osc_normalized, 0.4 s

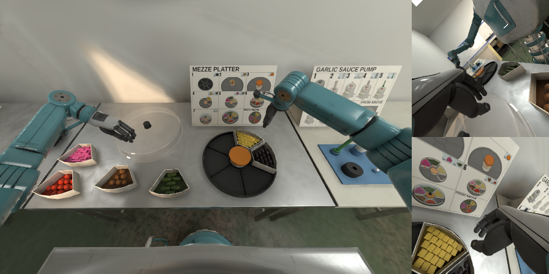R 573 -266 127, -17 14 -97, 82 -53 -22, 16, tips 15 31 124, 24 62 125, 6 62 125. L 486 314 127, -3 -35 -94, 13 93 -35, 16, tips 15 -31 124, 24 -62 126, 6 -62 125. Base. Head 0 52. Camera 147 0 566, 62 0 -78, 0 -100 0

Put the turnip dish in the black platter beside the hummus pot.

[-0.139, -0.021, 0.034, -0.022, -0.036, 0.262, 0.66, 0.000, 0.000, 0.000, 0.000, 0.000, 0.000, 0.000, 0.000, 0.000, 0.007, 0.294, -0.031, 0.170, 0.000, 0.246, 0.67, 0.000, 0.000, 0.000, 0.000, 0.000, 0.000, 0.000, 0.000, 0.000, 0.000, 0.000, 0.000, 0.000, 0.000]
